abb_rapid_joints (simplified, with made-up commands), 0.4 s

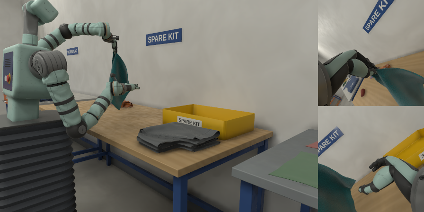R joints 19 2 -7 120 26 -53 95, 546 -88 240, 54 84 -9, 84 -54 0, 58, tips 13 4 105, 18 74 105, 4 74 105. L joints 132 38 -93 87 120 -135 156, 552 79 453, 32 27 -91, -69 -59 -42, 0, tips 13 -36 104, 18 -41 105, 4 -40 106. Torso joints 254. Base. Camera -262 -1256 349, 66 74 -16, 75 -67 0
T_ROB_R: MoveAbsJ [18.9,2.2,-6.7,119.8,26.3,-52.7,95.2], v10, fine, tool0;
T_ROB_R: g_MoveTo 57.7;
T_ROB_R: Set_thumb [12.7,4.0,104.5];
T_ROB_R: Set_index [17.9,74.2,105.0];
T_ROB_R: Set_middle [3.7,74.3,104.8];
T_ROB_L: MoveAbsJ [131.8,37.7,-92.8,87.1,120.0,-134.8,155.6], v10, fine, tool0;
T_ROB_L: g_MoveTo 0.0;
T_ROB_L: Set_thumb [13.0,-35.7,104.2];
T_ROB_L: Set_index [18.2,-41.1,105.2];
T_ROB_L: Set_middle [4.1,-40.1,106.1];
Set_torso [253.8];
Set_base [0.0,0.0,0.0];

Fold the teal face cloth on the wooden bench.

T_ROB_R: MoveAbsJ [20.0,3.3,-7.8,118.6,25.1,-52.0,97.1], v20, fine, tool0;
T_ROB_R: g_MoveTo 57.8;
T_ROB_R: Set_thumb [12.6,3.2,103.7];
T_ROB_R: Set_index [18.1,74.0,105.0];
T_ROB_L: MoveAbsJ [131.7,37.6,-92.9,87.0,119.9,-134.8,155.6], v10, fine, tool0;
T_ROB_L: Set_thumb [16.9,-64.0,88.9];
T_ROB_L: Set_index [15.2,-22.6,95.7];
T_ROB_L: Set_middle [4.2,-28.7,99.4];
Set_base [0.0,-0.1,0.0];
